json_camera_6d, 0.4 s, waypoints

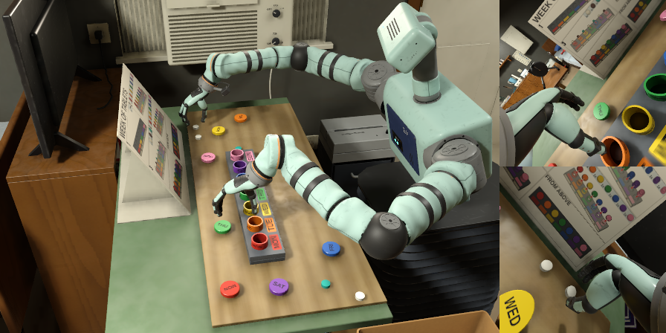R -181 -152 1664, 2 82 58, -97 16 -19, 37, tips 13 15 104, 18 64 105, 4 64 105. L -31 106 1215, 1 82 57, 100 0 -1, 70, tips 13 2 105, 18 -81 105, 3 -81 105. Base. Camera 871, -1 -82 -57
{"right": {"position": [-0.181, -0.152, 1.664], "rotation": [0.252, 0.553, -0.794, -0.967, 0.164, -0.193], "gripper": 0.037, "thumb": [0.013, 0.015, 0.104], "index": [0.018, 0.064, 0.105], "middle": [0.004, 0.064, 0.105]}, "left": {"position": [-0.031, 0.106, 1.215], "rotation": [0.009, -0.573, 0.819, 1.000, -0.003, -0.012], "gripper": 0.070, "thumb": [0.013, 0.002, 0.105], "index": [0.018, -0.081, 0.105], "middle": [0.003, -0.081, 0.105]}, "base": [0.000, 0.000, 0.000]}

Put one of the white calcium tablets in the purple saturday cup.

{"right": {"position": [-0.181, -0.148, 1.667], "rotation": [0.252, 0.553, -0.794, -0.967, 0.164, -0.193], "gripper": 0.036, "thumb": [0.013, 0.016, 0.104], "index": [0.018, 0.062, 0.105], "middle": [0.004, 0.062, 0.105]}, "left": {"position": [-0.025, 0.105, 1.210], "rotation": [0.008, -0.573, 0.819, 1.000, -0.004, -0.013], "gripper": 0.069, "thumb": [0.013, 0.002, 0.105], "index": [0.018, -0.080, 0.105], "middle": [0.003, -0.079, 0.105]}, "base": [0.000, 0.000, 0.000]}
